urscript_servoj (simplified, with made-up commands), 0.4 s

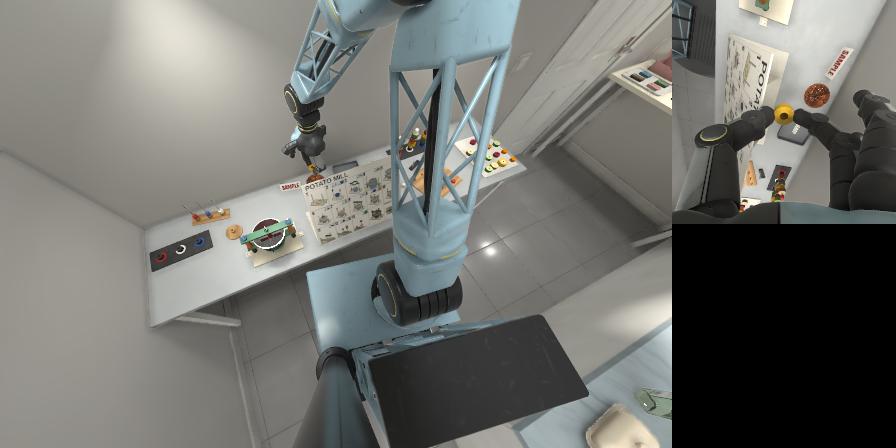R joints -3 22 15 121 -9 36 -1, 586 148 329, 3 1 -100, 91 41 3, 21, tips 0 -24 175, 30 94 176, 0 21 177, -30 106 171. Torso joints 702. Base. Camera 2 190 983, 44 -10 -89, -22 -97 0
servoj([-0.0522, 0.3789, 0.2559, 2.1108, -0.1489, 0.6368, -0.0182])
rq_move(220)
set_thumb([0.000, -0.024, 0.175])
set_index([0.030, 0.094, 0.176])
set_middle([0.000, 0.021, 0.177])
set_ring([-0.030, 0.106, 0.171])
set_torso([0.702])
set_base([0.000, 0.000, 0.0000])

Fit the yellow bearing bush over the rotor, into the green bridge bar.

servoj([-0.2218, 0.3111, 0.2763, 2.1382, -0.1277, 0.6769, 0.2282])
rq_move(244)
set_thumb([0.000, -0.014, 0.172])
set_middle([0.000, 0.006, 0.172])
set_ring([-0.030, 0.109, 0.170])
set_base([0.000, 0.000, 0.0003])
